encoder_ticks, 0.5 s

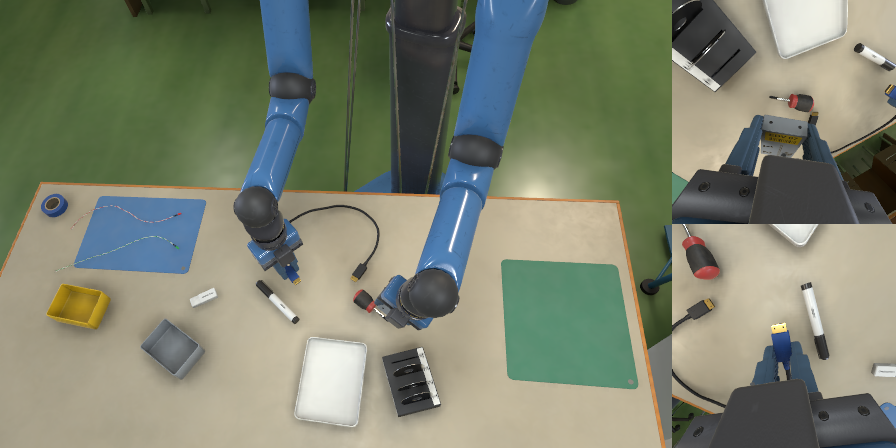R joints -18 13 89 6 -98 -44, 505 -58 98, 5 12 -99, 89 -45 -1, 19. L joints 6 15 89 21 -111 -10, 504 188 128, -10 -35 -93, -16 -92 36, 50. Torso joints 770. Base. Camera 830 332 1100, -40 -30 -87, -44 89 -10
1847,2194,3065,2111,938,1543,19,2121,2224,3058,2288,783,1935,50,770,0,0,2048

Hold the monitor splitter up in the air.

1865,2219,3057,2152,879,1190,0,1959,2434,2691,2222,777,2241,40,770,0,0,2048
